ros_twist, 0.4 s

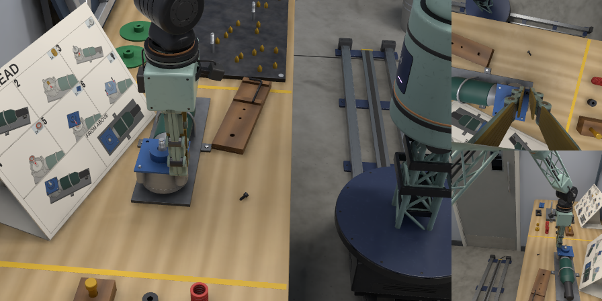R 653 562 103, 0 0 -100, -5 100 0, 15. Camera 485 1420 889, 7 -75 -66, -100 -9 0

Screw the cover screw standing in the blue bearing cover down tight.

twist: {linear: {x: 0.000, y: 0.000, z: 0.000}, angular: {x: 0.00, y: 0.00, z: 0.78}}
gripper: {position: 0.000}
